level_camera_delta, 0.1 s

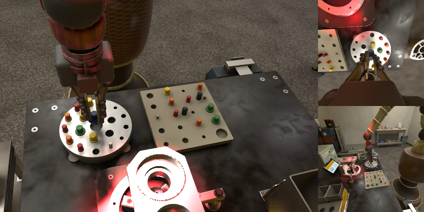R -104 461 364, -3 100 9, -97 0 -25, 12. Base. Camera 547, 6 76 65, 100 -8 0

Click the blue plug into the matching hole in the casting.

R500503501498500499488 B500500500
